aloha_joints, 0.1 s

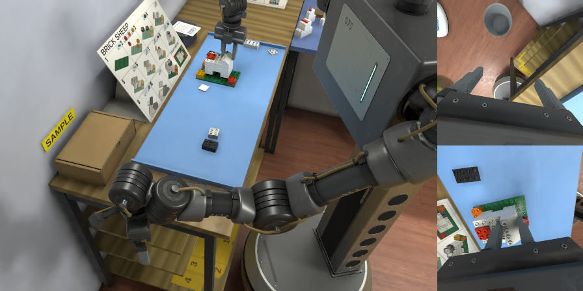R joints 82 93 -106 119 -68 -12 52, 280 -552 108, 2 -1 -100, -88 47 -2, 31. L joints 42 -8 0 69 -16 -112 21, 636 164 113, 0 0 -100, 0 -100 0, 110. Torso joints 805. Base. Camera 561 614 927, -14 -65 -75, -98 18 3
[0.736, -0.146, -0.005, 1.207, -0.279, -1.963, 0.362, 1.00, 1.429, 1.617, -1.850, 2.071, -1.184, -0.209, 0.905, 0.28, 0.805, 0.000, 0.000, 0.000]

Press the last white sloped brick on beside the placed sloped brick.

[0.744, -0.147, -0.010, 1.193, -0.277, -1.959, 0.366, 1.00, 1.411, 1.596, -1.871, 2.038, -1.153, -0.197, 0.888, 0.00, 0.804, 0.000, 0.000, 0.000]
